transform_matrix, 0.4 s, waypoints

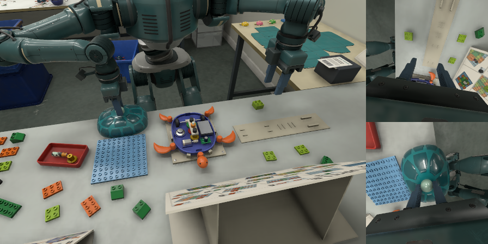R 316 -228 870, 1 1 -100, -100 10 0, 29. L 464 243 969, -1 0 -100, 100 -10 -1, 53. Base. Camera 874 -155 1316, -68 19 -71, 28 96 -2
right matrix: -0.096 -0.995 0.005 0.316 -0.995 0.096 0.007 -0.228 -0.008 -0.004 -1.000 0.870; gripper: 0.029
left matrix: 0.099 0.995 -0.008 0.464 0.995 -0.099 0.001 0.243 0.000 -0.008 -1.000 0.969; gripper: 0.053
base: 0.000 0.000 0.000

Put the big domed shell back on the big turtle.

right matrix: -0.062 -0.998 0.005 0.319 -0.998 0.062 0.007 -0.223 -0.007 -0.005 -1.000 0.905; gripper: 0.000
